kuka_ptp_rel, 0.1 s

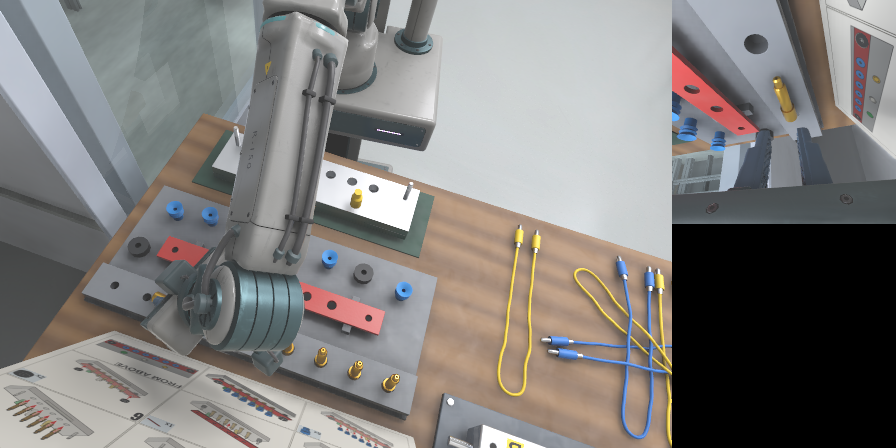R joints -1 49 0 70 -36 82 -54, 642 -113 73, -24 -59 -77, 93 -37 0, 23. Torso joints 474. Camera 812 80 588, -53 -2 -85, -18 98 9

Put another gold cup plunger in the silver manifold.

PTP_REL {A1 -0.80, A2 -0.32, A3 -0.38, A4 1.58, A5 -2.05, A6 -1.21, A7 -0.45}
